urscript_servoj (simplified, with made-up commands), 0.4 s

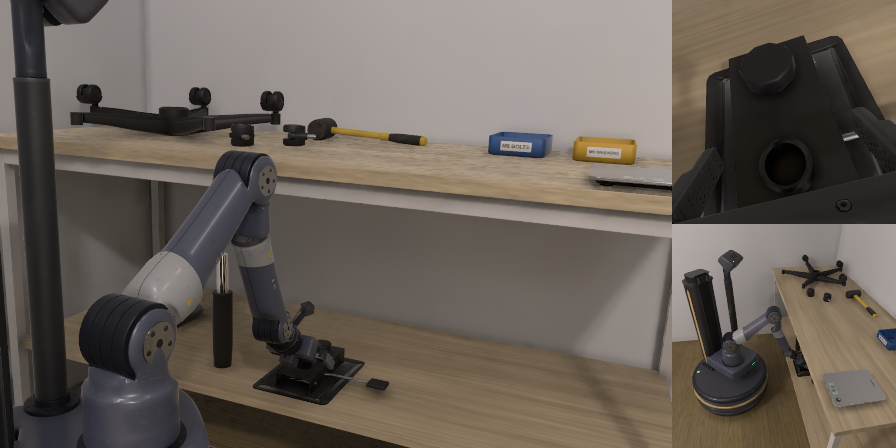R joints -41 61 97 -5 -28 2, 485 386 311, 55 54 -64, 70 -71 1, 110. Torso joints 17. Camera 1 -962 956, 37 91 -21, 93 -37 3
servoj([-0.7213, 1.0578, 1.6965, -0.0863, -0.4921, 0.0319])
rq_move(0)
set_torso([0.017])

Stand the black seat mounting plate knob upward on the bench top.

servoj([-0.7268, 1.1384, 1.5858, -0.0826, -0.4633, 0.0329])
